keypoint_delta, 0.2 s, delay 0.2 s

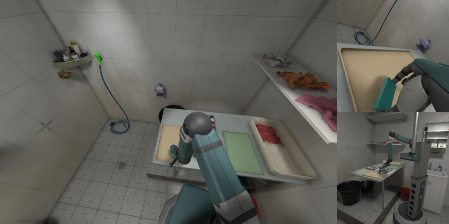R 43 887 350, 2 100 3, -38 -2 92, 44, tips 16 7 124, 15 87 125, 7 44 65. Base. Camera 1790, 0 74 67, 100 0 0

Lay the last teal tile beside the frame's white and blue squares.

R578479522494498502520502479t501506500i500494500m500500500 B500500500
